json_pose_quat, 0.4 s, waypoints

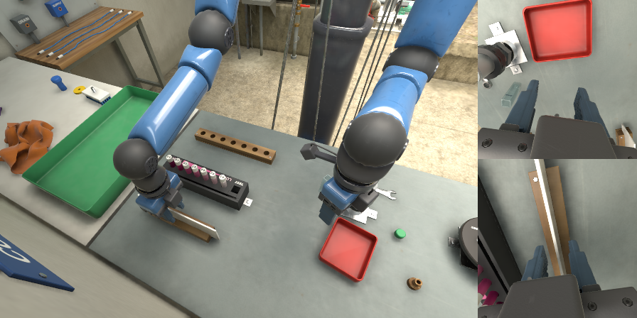R 618 -167 74, 0 0 -100, 100 8 0, 31. L 458 183 141, 0 0 -100, 92 -39 0, 50. Base. Camera 732 153 624, -48 -37 -79, -51 86 -9
{"right": {"position": [0.618, -0.167, 0.074], "rotation": [0.001, -0.678, -0.735, 0.001], "gripper": 0.031}, "left": {"position": [0.458, 0.183, 0.141], "rotation": [0.002, -0.832, -0.554, 0.000], "gripper": 0.050}, "base": [0.000, 0.000, 0.000]}

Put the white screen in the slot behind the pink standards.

{"right": {"position": [0.617, -0.167, 0.074], "gripper": 0.001}}
